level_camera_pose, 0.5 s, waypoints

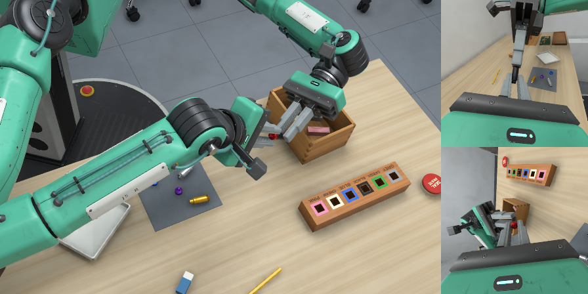R 163 782 541, 67 62 40, -36 75 -55, 15. L 195 803 564, -60 27 -75, -68 32 66, 13. Camera 976, 8 84 54, 100 -9 0
R541696385567562540464575445015 L549701391440527425432532566013

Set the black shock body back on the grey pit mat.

R540695385567562540539516409000 L549701391440528425432532566000
